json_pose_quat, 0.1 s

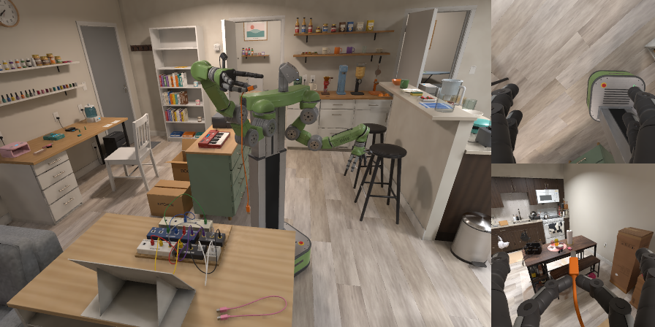R 446 -579 1614, 96 22 -15, 23 -97 -1, 126, tips 18 -84 143, 18 82 143, -18 10 146, -18 -8 146. L 363 384 945, 0 0 -100, 0 -100 0, 126, tips 18 74 147, 18 -74 147, -18 -74 147, -18 74 147. Base. Camera 1282 -1185 1775, -74 52 -43, 59 81 -4
{"right": {"position": [0.446, -0.579, 1.614], "rotation": [0.076, -0.753, -0.084, -0.649], "gripper": 0.126, "thumb": [0.018, -0.084, 0.143], "index": [0.018, 0.082, 0.143], "middle": [-0.018, 0.010, 0.146], "ring": [-0.018, -0.008, 0.146]}, "left": {"position": [0.363, 0.384, 0.945], "rotation": [0.000, -1.000, 0.000, 0.001], "gripper": 0.126, "thumb": [0.018, 0.074, 0.147], "index": [0.018, -0.074, 0.147], "middle": [-0.018, -0.074, 0.147], "ring": [-0.018, 0.074, 0.147]}, "base": [0.000, 0.000, 0.000]}

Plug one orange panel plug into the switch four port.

{"right": {"position": [0.445, -0.579, 1.627], "rotation": [0.074, -0.751, -0.083, -0.651], "middle": [-0.018, -0.006, 0.138], "ring": [-0.018, 0.007, 0.138]}}
